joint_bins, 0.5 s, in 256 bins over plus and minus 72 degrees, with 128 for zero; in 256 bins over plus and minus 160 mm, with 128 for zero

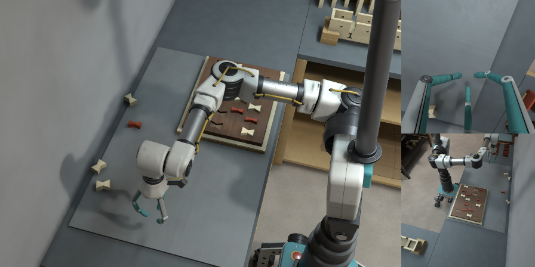R joints 106 -1 -87 87 94 -93 11, 571 189 890, 3 0 -100, 22 98 0, 36, tips 0 -24 200, 21 12 199, -21 12 200. Torso joints 227. Base. Camera 253 929 2259, 15 -61 -78, -96 -27 2

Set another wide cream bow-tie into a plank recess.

129 131 124 117 121 133 181 52 128 128 128 128 128 128 128 128 128 128 128 128 128
